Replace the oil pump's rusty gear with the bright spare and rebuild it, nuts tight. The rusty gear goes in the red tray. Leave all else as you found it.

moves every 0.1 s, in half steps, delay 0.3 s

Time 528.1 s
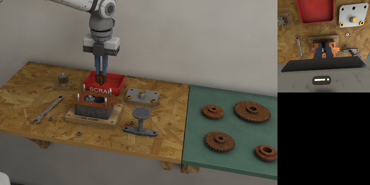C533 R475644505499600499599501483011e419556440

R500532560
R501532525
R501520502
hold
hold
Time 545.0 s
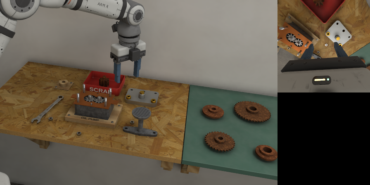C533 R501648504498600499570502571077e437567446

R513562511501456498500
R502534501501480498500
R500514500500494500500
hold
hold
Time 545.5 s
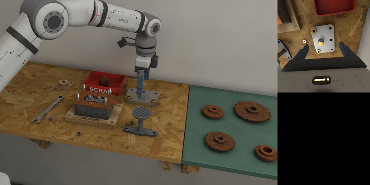C533 R511663512499600500519500598101e445578453

hold
R498510501
R500522500
R500536500
R500540500
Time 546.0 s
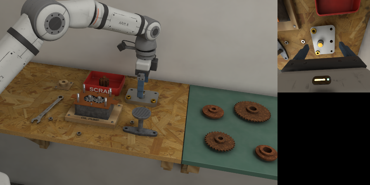C533 R511665512499600500518501598101e445579453

R500536500
R500526500
R499514498
hold
hold
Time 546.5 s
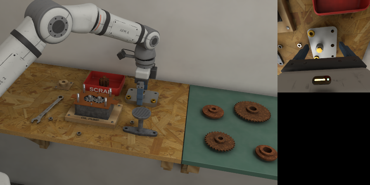C533 R511674512499600499518501598101e447582454

R500498500500500500474
hold
R500500500
hold
hold
hold
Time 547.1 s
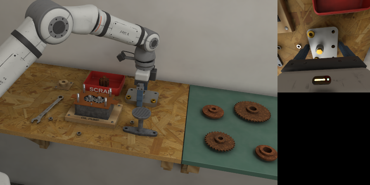C533 R511674512499600499518501598089e447582454

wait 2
R500486500
R500468500
R495434497
R487410491
R471404479
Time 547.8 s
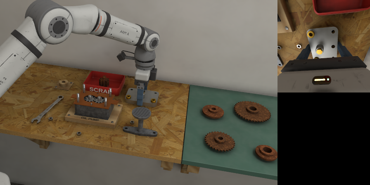C533 R511672512499600499518501598086e446581454

R454414467
R436434455
R425452448
R418468442
R415474440
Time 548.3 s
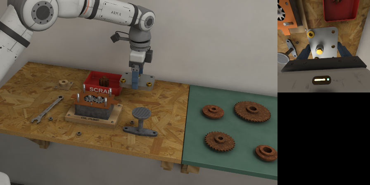C533 R502651506499600500518500598086e436567446

R415476440
R418478442
R420486443
R428498449
R454514469
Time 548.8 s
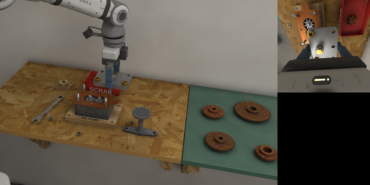C533 R481645491499600500518500598086e418552431

R482524486
R498518499
hold
hold
hold
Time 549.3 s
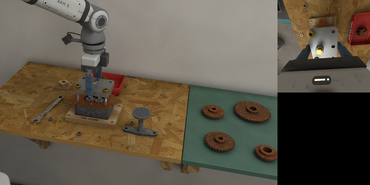C533 R471649484499600499518501598086e411548425

hold
R500500500
R500504500
R500506500
R500506500
R499508498
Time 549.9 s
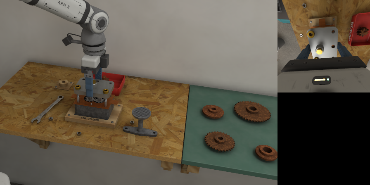C533 R471649484499600499518501598086e412548426

R499508498
R500508500
R500508500
R498508501
R498508499
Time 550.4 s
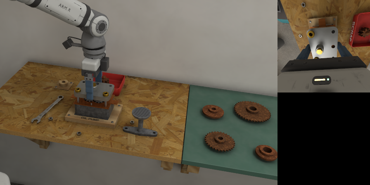C533 R471652484499600499518501598086e412549427

R500506500
R500506500
R500508500
R500508500
R500508500
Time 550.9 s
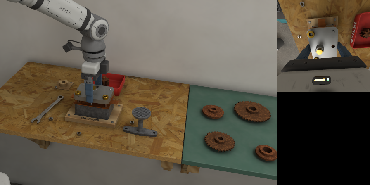C533 R471655484499600499518501598086e413549427

R499508498
R499508498
R500506500
R500502500
hold
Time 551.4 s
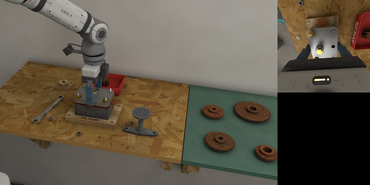C533 R471658484499600499518501598086e414550428

hold
R500502500500500500515
hold
hold
hold
hold
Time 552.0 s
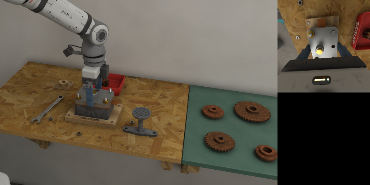C533 R471658484499600499518501598092e415550429

hold
R499492498
R499476498
R509460495500510500500
R527450486500530500500
R551454474500558500479
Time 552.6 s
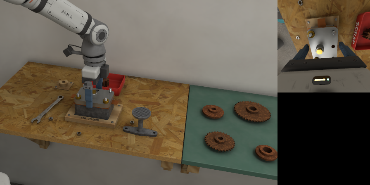C533 R471656484499600499518501598101e414550428

R570472462500582500500
R583488454500596500500
R587492453499600498500
R587490453499600498500
R587490453498600499500
